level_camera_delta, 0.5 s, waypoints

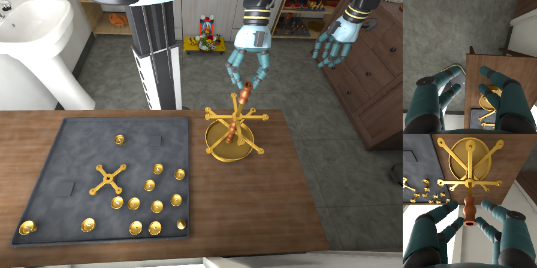R 141 349 389, 1 89 -45, 100 1 4, 40, tips 18 -28 131, 19 28 131, -19 18 133, -19 -18 133. L 445 388 558, 0 100 0, 9 0 -100, 32, tips 19 24 131, 19 -24 131, -19 -24 131, -19 24 131. Base. Camera 686, 4 85 52, 100 -5 0

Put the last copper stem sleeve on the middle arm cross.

R499558500500500500501i500501500m500488496r500512496 L500500500500500500501i500499500m500500500r500501500 B500500500
